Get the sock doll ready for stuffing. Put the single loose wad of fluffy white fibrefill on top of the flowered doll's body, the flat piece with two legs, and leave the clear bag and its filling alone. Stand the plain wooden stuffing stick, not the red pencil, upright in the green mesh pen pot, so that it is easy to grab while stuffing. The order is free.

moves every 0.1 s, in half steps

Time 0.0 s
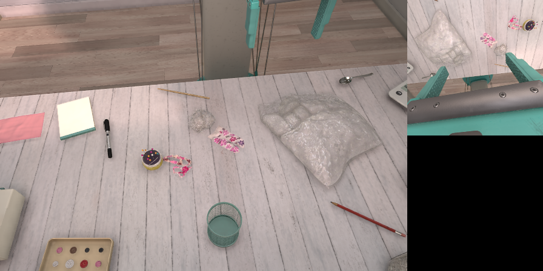C554 R531576358500600501402500481110e504507405

R502498502
R492510501498498498500
R474530500496496498500
R470534499494496495500
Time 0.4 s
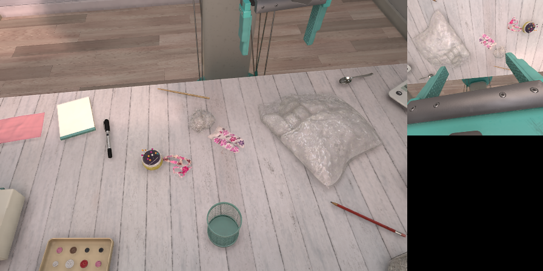C554 R528580357501600499402501479110e501509406

R480522502496496498500
R491512505496496498500
R496508504
R496508504498498498500
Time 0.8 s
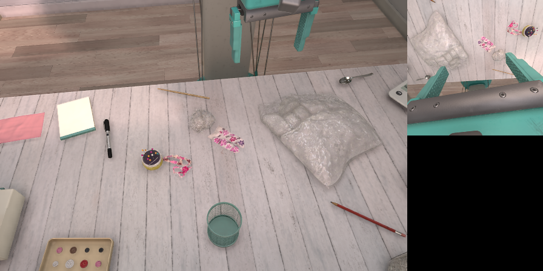C554 R525583357503600497403502477110e497512408

R496508504498498498500
R496508504498498498500
R493508505498496498500
R493508505496496498500
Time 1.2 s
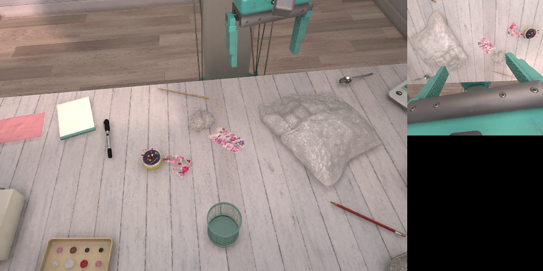C554 R524585357505600495403504474110e495513409

R494508503
R496508504498498498500
R496508504498498498500
R498506502496496498500
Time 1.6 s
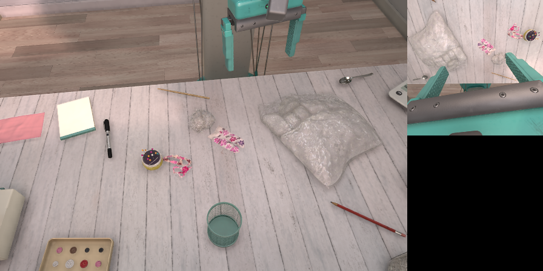C554 R522587358507600494404505473110e493515410

R504504500496492500500
R508504501496490500500
R500506502496496498500
R484510504498502498500
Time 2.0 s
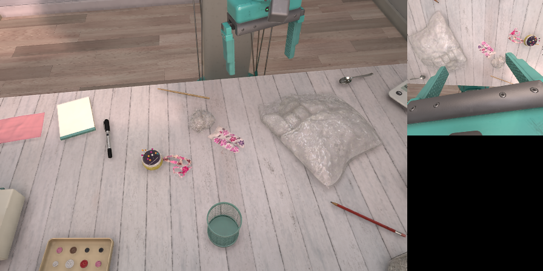C554 R522589357508599491405505469110e492516411

R482510504496502498500
R483514506496498496500e484498497
R487518511494496495500
R489522513492496495500e537426487
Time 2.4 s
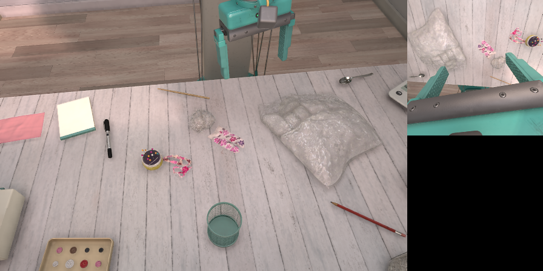C554 R521591358511599492406508466110e489513411

R477526510488500497500e521456490
R469520507486502495500e496482498
R473508506486498495500e488492499
R489516515486496495500e490508497
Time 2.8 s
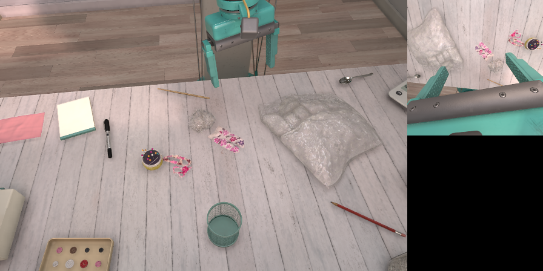C554 R515597359515598490407510464110e491504410

R486526519484494495500e488514499
R475542528480490494500e482518500
R467558533477486492500e478526502
R464566541473486489500e483532506
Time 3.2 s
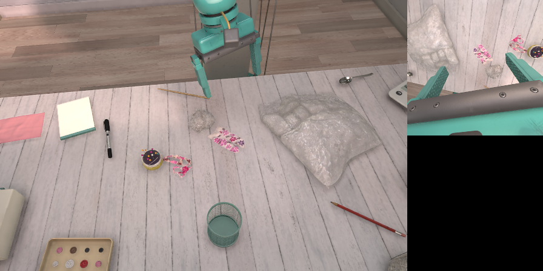C554 R510608362523596483412513454110e489504411

R458568544471486491500e487538511
R456572544471484493500e457562514
R457576548469482491500e418584522
R459574552469482491500e399594533
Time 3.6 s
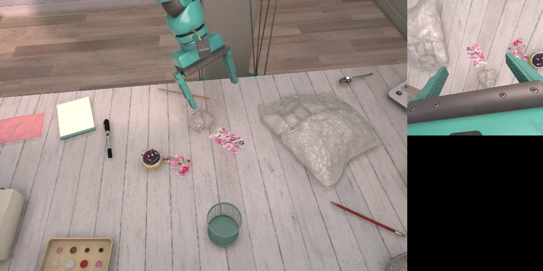C554 R501624370535589471420512441110e479515415

R463572557467484493500e395598544
R464570559466486495500e396604559
R464568559466486495500
R467566555474488496500e404604583
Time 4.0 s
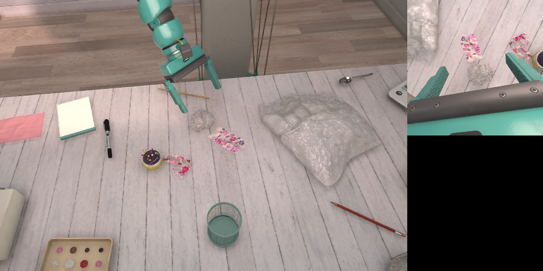C554 R493640382543579457427502431110e458535428

R467566551484492497500e412608586
R468562545e429600590
R470550537e451582574
R479532526e470558559
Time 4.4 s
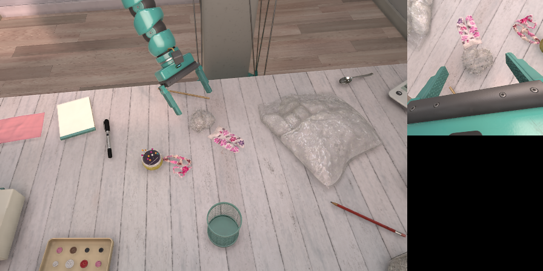C554 R487652390546577455429501430110e444555445

R488516517
hold
hold
hold
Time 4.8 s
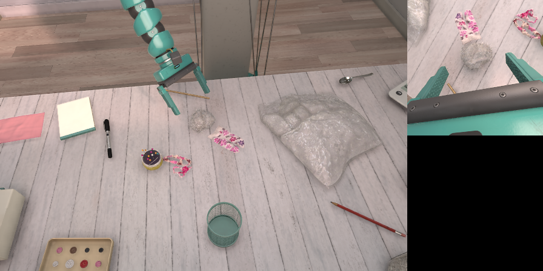C554 R486654391545577455429500429110e442559449

hold
hold
R500498502
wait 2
R502496504
hold
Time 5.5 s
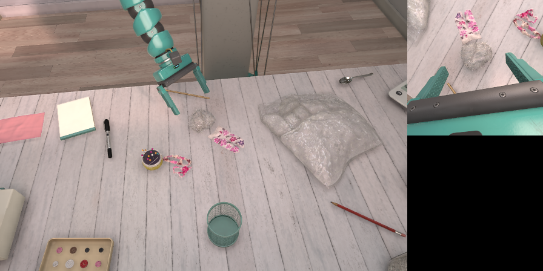C554 R486653391546577455429500429110e442559449

hold
hold
hold
R511518493500500500500
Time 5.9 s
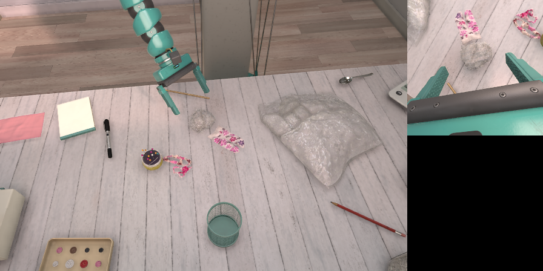C554 R486654391546577455429500429110e442558449

R520538484
R526550476
R526552476500500500460
R526546484500500500460
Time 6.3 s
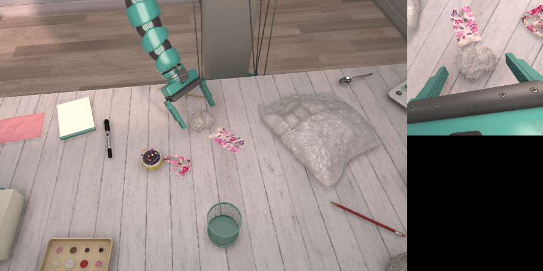C554 R491665386546577455430501429108e447568444

R519534488500500500460
R511518495500502500462
hold
hold
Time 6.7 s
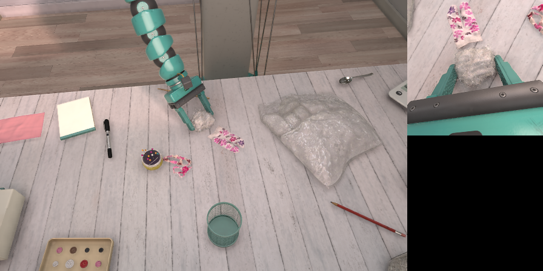C554 R492668384546577455429501430064e450573442

R502496502500500500490
R502498502500500500490
R502498502498500500490
R502498502498500500490
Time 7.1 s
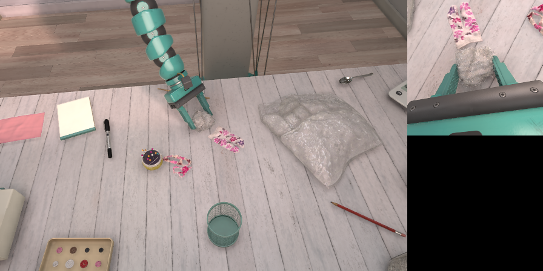C554 R492668384546576455429501430060e450573443

hold
hold
R502498500500500502490
R502498500500500502490
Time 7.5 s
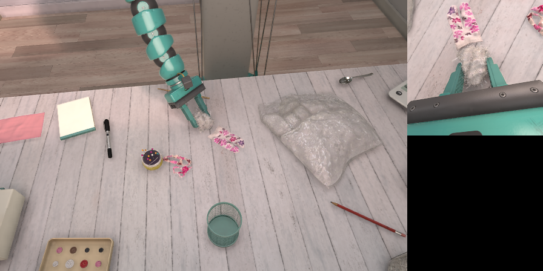C554 R493668384546577455429500430040e450573443

R502498502500500500492
hold
R502498502500500500503
hold
R502494502
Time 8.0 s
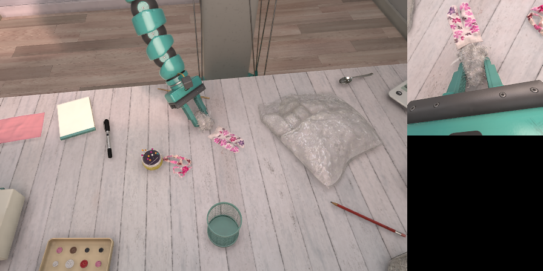C554 R493668384546577455429501430032e450573443

R504478500
R506462497
R513456493
R517462490
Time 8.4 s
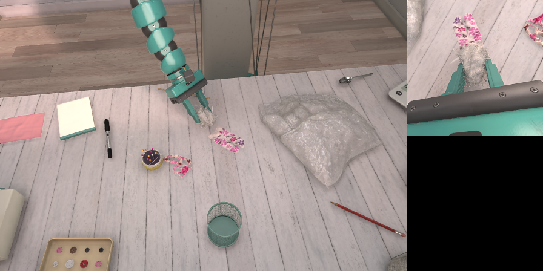C554 R495661383546577455429501430035e450567442

R513476491
hold
R502496500
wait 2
R517498488
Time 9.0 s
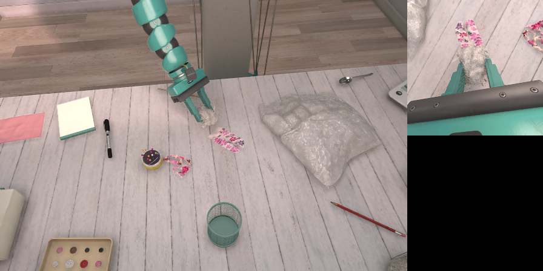C554 R496659382546577455429501430035e451565440

R537498473
R552500459
R556504455500500500500
R554514461
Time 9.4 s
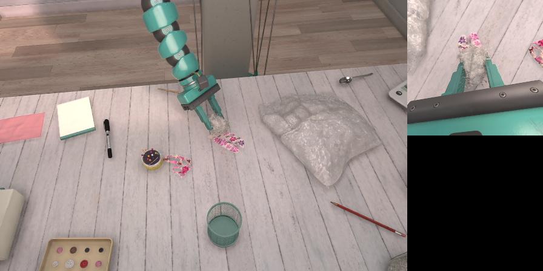C554 R505660374546577455429501429035e460566433

R543524468
R526528482
R513528495500500500540
R502516500500500500540
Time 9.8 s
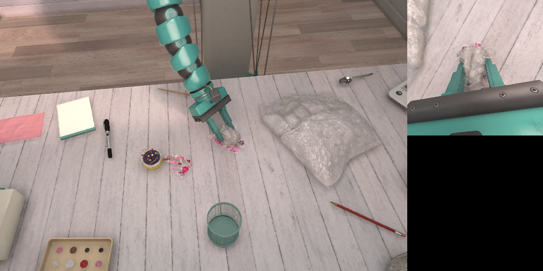C554 R511666369546577455429502429035e467572429

R500506502498500502540
R500500502498500502540
R502498502500500500540
R502498502500500500530
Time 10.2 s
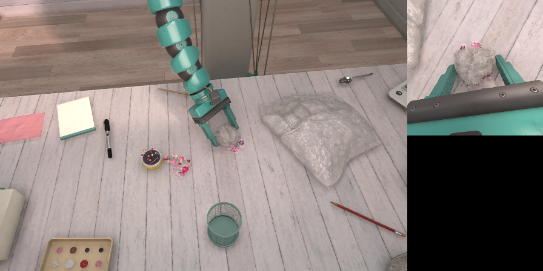C554 R511667369546577455429501429082e468573430

hold
hold
hold
hold
R495472508
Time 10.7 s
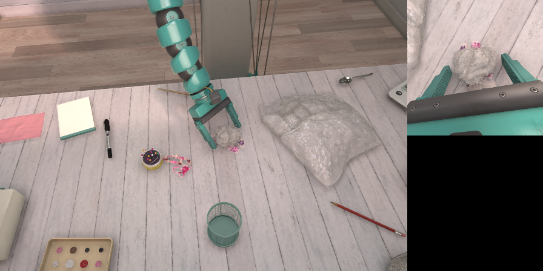C554 R511666369546577455429501429095e468573430

R488448517
R471432533500492500500
R457434550502484500460
R444450563502476500460
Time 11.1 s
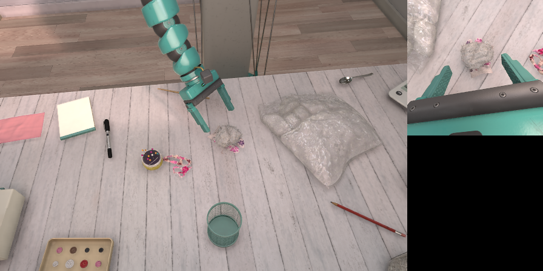C554 R504653377548577459435500424095e458561432

R437472574502470500460e426462523
R432488578500466498500e425478525
R432496580500466498500e425488525
R432498582498466498460e427492527
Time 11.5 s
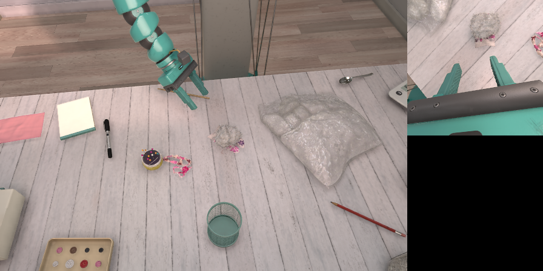C554 R490651393557577471454501411055e444555439

R434498582498466496477e429496526
R432504580498470496500
R432506580500472496500
R436510578500482498500e442512545
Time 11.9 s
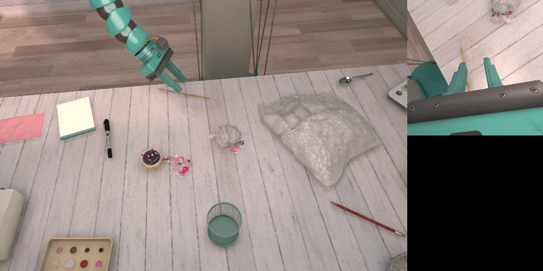C554 R475652409564575482473500404032e430554445

R439514571e447516555
R450518560e457522552
R462518545e468522541
R480512524
